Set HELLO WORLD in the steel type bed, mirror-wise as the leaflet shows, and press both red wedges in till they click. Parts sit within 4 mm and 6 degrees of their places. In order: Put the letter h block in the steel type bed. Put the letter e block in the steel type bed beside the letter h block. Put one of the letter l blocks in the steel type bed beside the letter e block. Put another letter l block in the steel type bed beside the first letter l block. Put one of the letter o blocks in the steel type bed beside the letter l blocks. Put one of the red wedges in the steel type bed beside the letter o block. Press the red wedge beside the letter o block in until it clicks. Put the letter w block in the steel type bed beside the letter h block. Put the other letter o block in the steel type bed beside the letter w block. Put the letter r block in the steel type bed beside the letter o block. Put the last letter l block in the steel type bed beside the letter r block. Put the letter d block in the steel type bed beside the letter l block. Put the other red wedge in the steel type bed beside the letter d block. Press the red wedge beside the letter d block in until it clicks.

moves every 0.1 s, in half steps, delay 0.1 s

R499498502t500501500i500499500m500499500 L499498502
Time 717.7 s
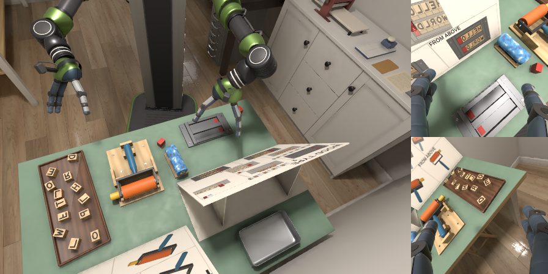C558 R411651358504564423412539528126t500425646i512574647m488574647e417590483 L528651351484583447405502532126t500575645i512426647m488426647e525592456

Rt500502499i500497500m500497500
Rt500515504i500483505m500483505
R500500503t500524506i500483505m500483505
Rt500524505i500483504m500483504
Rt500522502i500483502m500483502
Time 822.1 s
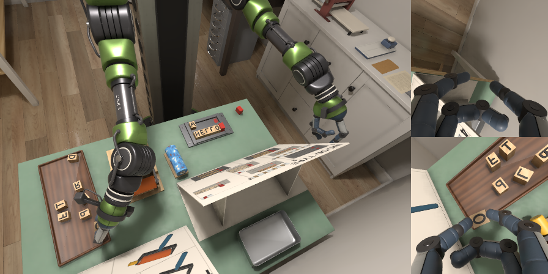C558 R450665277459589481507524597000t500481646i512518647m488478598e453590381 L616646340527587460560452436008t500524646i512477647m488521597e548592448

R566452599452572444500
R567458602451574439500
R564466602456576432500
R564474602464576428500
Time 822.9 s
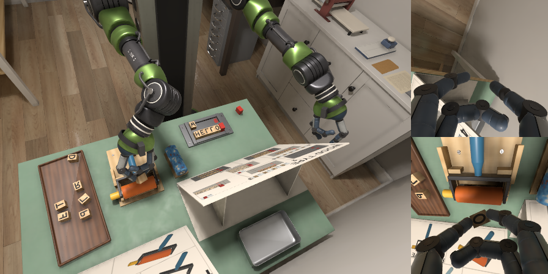C558 R473654310504591460591514539000t500481646i512518647m488478598e442591410 L616646340527587459560452436008t500524646i512477647m488521597e548592448

R565500600526576422500
R565502600534574423500
R565502600544574428500
R564506602553574432500
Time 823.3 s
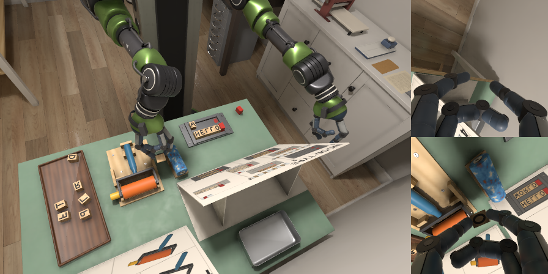C558 R483654324525590464597474501000t500481646i512518647m488478598e438590416 L616646340527587459560452436008t500524646i512477647m488521597e548592447

R567510602561572438500
R568518603571570445500
R571524602576570454500
R572528601582570466500
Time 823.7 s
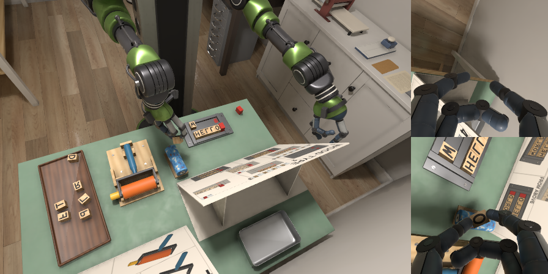C558 R496656344546586479568451445000t500481646i512518647m488478598e437590419 L616646340527587459560452436008t500524646i512477647m488521597e548592447

R572532601584570480500
R570534600584568490500
R560538590577560500500
R547542575566550504500
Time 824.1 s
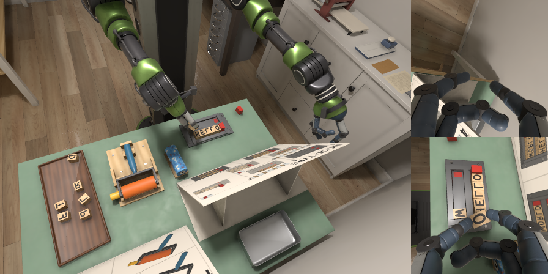C558 R506661359552586497537475410000t500481646i512518647m488478598e439590416 L616646340527587460560452436008t500524646i512477647m488521597e548592447

R529544551548536506500
R513542530531524505500
R502534514
R496524505
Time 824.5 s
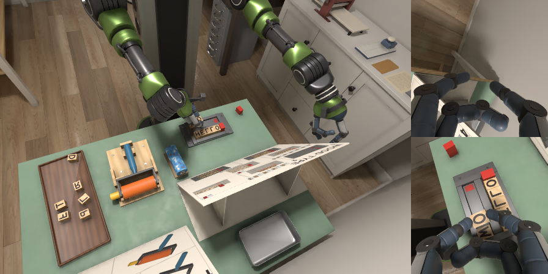C558 R513669369550586512513506401000t500481646i512518647m488478598e441591412 L616646340527587459560452436008t500524646i512477647m488521597e548592447

hold
R496506502501500498500
hold
hold
